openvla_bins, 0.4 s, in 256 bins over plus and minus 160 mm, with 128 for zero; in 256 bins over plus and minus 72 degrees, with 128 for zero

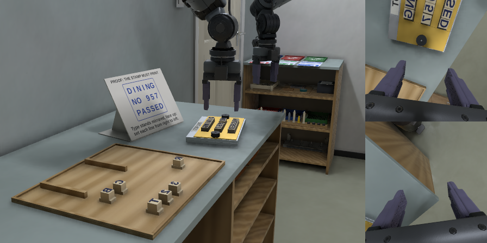R 315 -161 1515, 0 96 28, 87 -14 47, 74. L 106 -44 1081, 0 96 28, 98 5 -18, 71. Base. Camera 382, -1 -96 -28

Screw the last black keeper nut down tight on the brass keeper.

128 128 128 128 128 128 201 137 122 97 128 128 128 255 128 128 128
